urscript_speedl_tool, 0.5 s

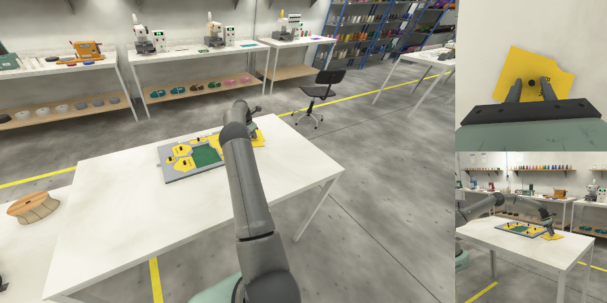R 146 605 827, 38 90 24, 52 0 -85, 39. Base. Camera 631, 0 66 75, 100 0 0

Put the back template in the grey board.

speedl(in_tool([-0.002, -0.001, 0.002, 0.00, 0.00, 0.00]), a=5)
rq_move(255)
set_base([0.000, 0.000, 0.000])
